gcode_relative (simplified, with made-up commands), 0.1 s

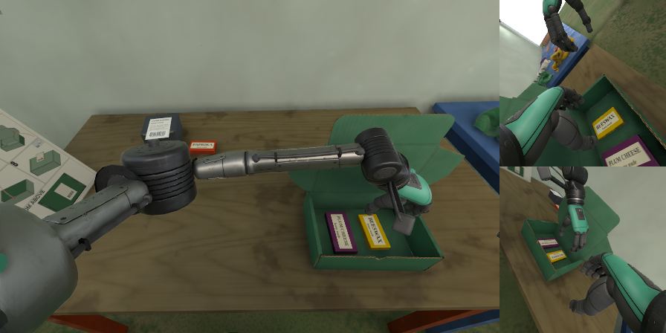R 381 -380 951, 15 15 -98, 69 69 21, 60, tips 15 9 125, 21 85 125, 4 84 125, -12 85 121, -27 87 109. L 454 -197 897, 18 2 -98, -23 97 -2, 71, tips 15 -4 124, 21 -89 125, 4 -90 126, -12 -91 122, -27 -92 108. Base. Head 15 42. Camera 119 21 1333, 66 19 -73, 26 -97 -2

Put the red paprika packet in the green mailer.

T2 G91 G1 X-5.9 Y13.6 Z3.0 A0.1 B0.0 C1.0 S71.1
